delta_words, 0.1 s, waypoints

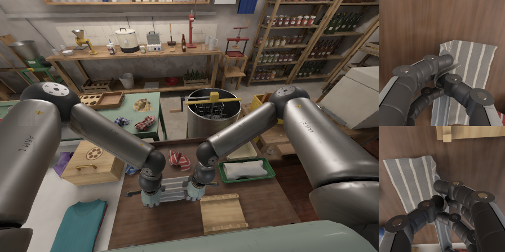R 6 656 183, -20 98 -1, 11 2 -99, 0, tips 0 -6 145, 23 -1 144, 0 11 148, -23 -3 144. L -172 653 159, -19 98 -1, -16 -2 99, 0, tips 0 2 145, 23 4 144, 0 -13 149, -23 1 144. Base. Camera 780, 0 73 69, 100 0 0

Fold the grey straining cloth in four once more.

R right 2 down 13 near 15 tipnear 1 tipleft 1t500510496i500500500m500489496r500500500 L right 2 down 12 near 15 tipnear 1 ccw 1 tipleft 2t500490495i500500500m500514495r500500500 B500500500
